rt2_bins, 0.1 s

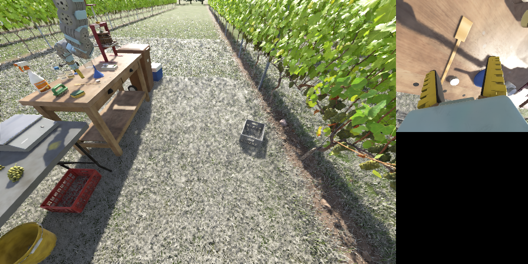R 621 -346 982, 14 -27 -95, 78 -56 27, 92. Base. Camera -607 1004 1557, 1 -71 -70, -100 -3 2

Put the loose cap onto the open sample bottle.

0 118 123 123 124 133 161 0 128 128 128
